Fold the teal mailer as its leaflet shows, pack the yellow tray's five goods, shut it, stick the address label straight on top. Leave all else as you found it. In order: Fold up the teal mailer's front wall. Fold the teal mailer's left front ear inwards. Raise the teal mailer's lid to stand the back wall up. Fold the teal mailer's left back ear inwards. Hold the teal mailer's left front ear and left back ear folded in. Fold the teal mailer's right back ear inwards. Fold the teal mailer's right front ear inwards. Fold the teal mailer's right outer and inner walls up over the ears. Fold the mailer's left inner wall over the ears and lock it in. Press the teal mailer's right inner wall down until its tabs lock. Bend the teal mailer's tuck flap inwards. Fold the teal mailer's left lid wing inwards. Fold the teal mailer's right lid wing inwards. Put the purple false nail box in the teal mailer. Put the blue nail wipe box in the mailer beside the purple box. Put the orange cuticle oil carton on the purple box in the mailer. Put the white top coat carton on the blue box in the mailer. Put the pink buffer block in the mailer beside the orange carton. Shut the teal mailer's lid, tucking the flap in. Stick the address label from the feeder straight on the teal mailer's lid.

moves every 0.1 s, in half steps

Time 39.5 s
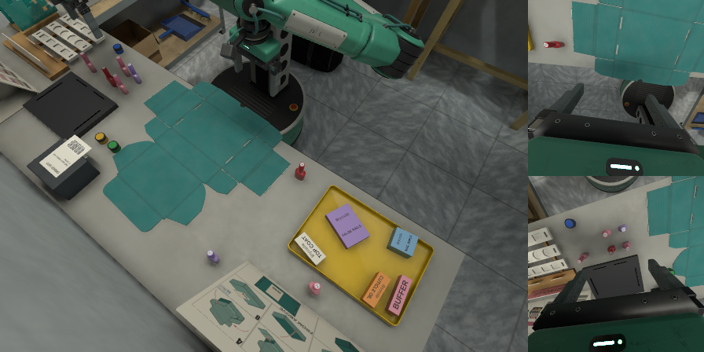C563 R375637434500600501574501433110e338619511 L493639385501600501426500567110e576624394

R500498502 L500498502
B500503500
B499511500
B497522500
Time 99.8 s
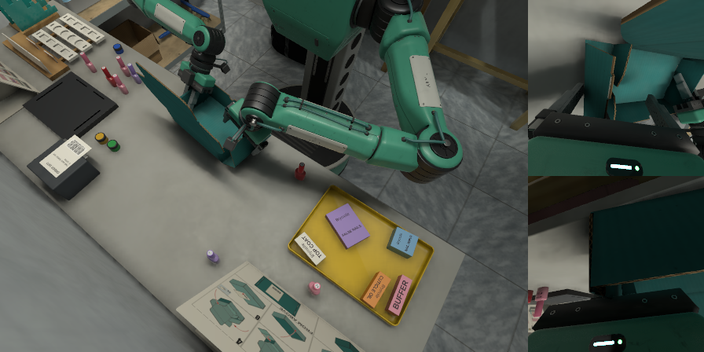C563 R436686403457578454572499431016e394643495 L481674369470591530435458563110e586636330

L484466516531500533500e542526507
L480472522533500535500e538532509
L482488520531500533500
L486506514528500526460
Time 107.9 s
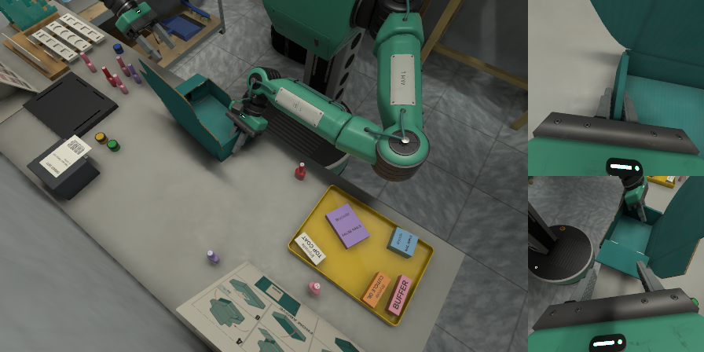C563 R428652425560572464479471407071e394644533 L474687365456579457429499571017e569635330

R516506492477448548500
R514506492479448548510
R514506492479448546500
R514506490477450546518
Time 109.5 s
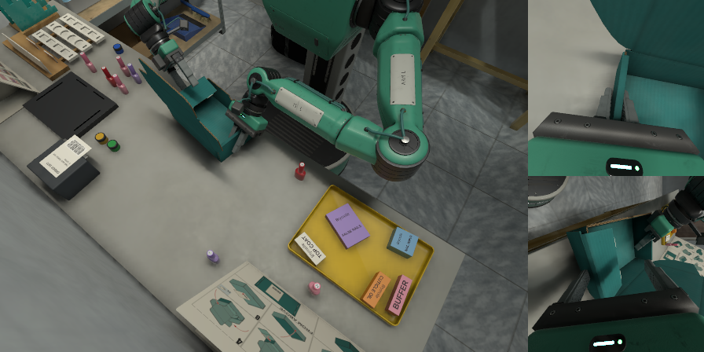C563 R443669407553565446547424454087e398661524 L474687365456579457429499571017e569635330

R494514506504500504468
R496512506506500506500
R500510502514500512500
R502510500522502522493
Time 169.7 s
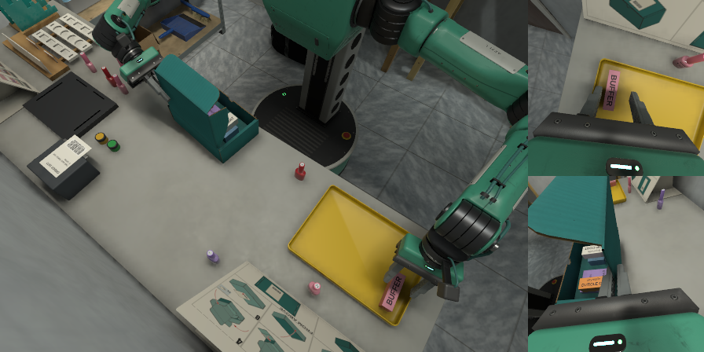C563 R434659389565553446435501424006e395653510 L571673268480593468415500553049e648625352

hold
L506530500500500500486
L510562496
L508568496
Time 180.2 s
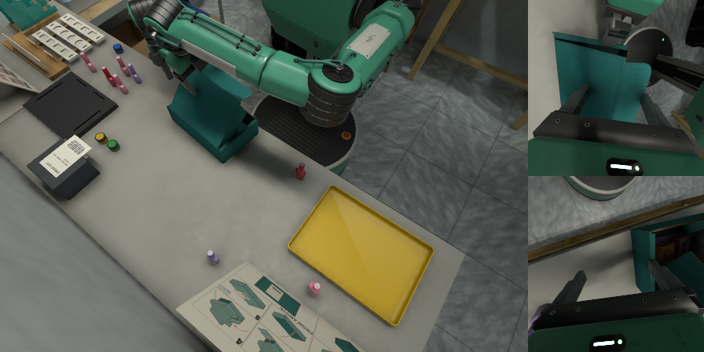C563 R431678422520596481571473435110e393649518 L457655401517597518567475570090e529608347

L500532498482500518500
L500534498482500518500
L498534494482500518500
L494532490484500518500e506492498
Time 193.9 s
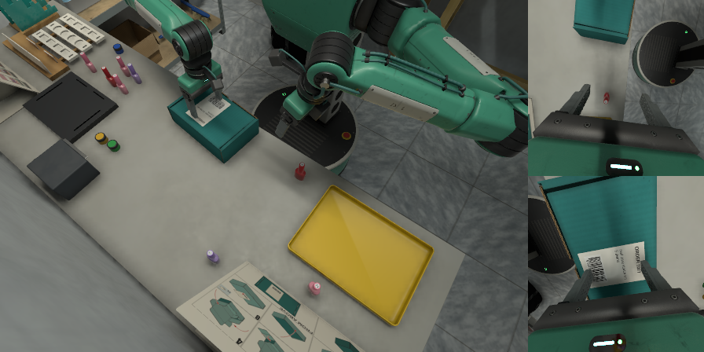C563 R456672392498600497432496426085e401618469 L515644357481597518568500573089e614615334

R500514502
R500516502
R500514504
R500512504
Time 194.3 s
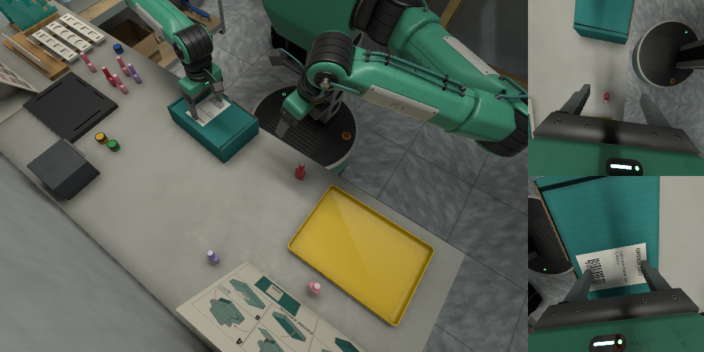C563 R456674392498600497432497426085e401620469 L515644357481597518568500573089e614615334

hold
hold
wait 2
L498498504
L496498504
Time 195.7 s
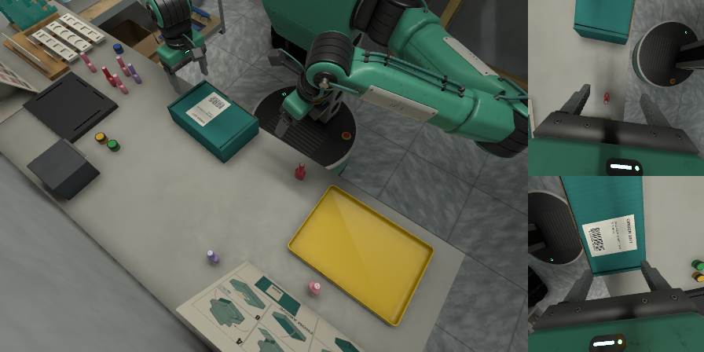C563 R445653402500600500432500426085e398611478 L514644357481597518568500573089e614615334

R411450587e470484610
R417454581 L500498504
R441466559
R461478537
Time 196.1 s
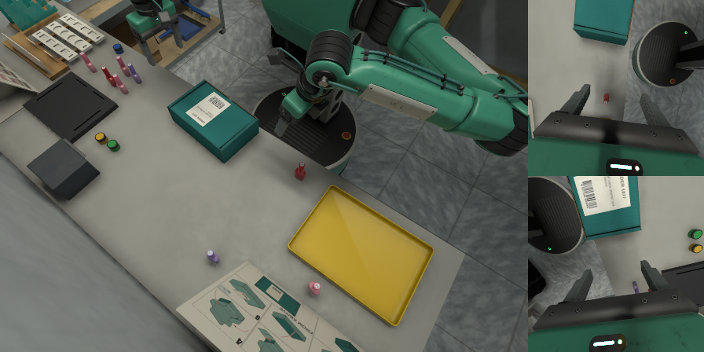C563 R430644417500600500432500426085e393609499 L514644358481597518568500573089e614615334

R482490518
R496496506
hold
hold
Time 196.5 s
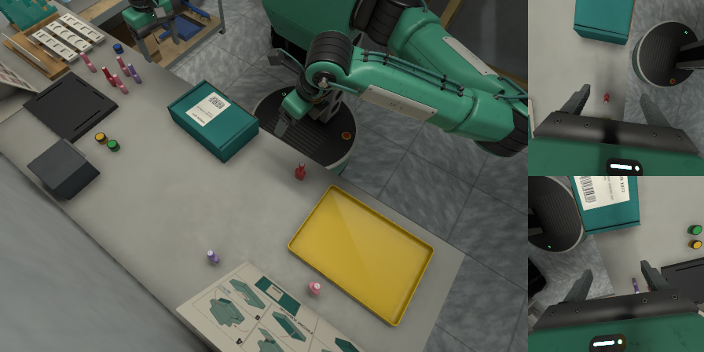C563 R428644418500600500432500426085e393609502 L514644358481597518568500573089e614615334

hold
hold
hold
hold
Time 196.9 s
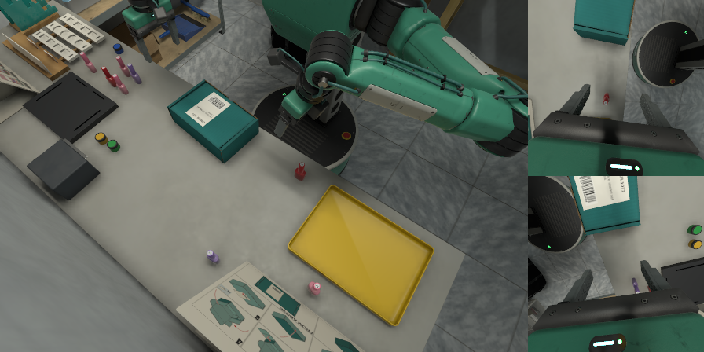C563 R428644418500600500432500426085e393609502 L514644358481597518568500573089e613615334

hold
hold
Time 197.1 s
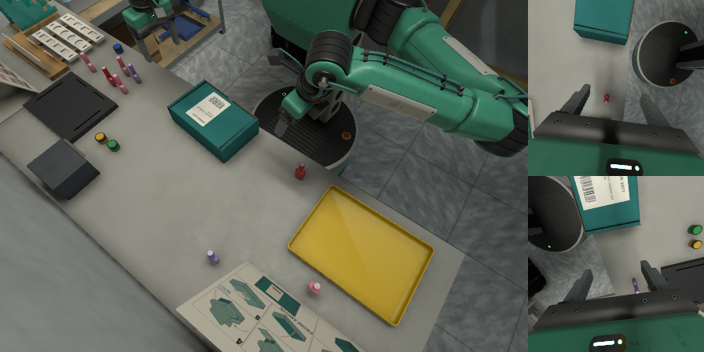C563 R428644418500600500432500426085e393609502 L514644358481597518568500573089e613615334

hold
hold
hold
hold
hold
hold
hold
hold
R500498502
done
